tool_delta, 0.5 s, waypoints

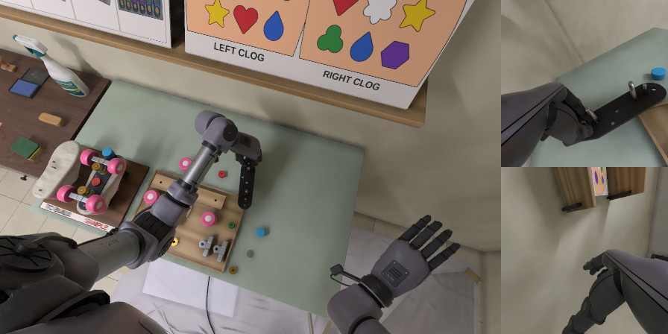R 369 570 44, 82 44 37, 18 -80 57, 96, tips 15 -12 123, 26 105 124, 5 106 125, -16 106 122, -40 102 103. L -8 783 313, -1 100 -9, -100 -1 6, 2, tips 15 -38 124, 21 -56 126, 5 -55 125, -12 -43 56, -28 -40 51. Base. Head 33 69. Camera 869, 0 93 36, 100 0 0

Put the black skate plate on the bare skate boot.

R500500500m500500500r500500500 L500500500500500500498t503475489i499515494m500512494r500500500l500500500 B471518499 E499500
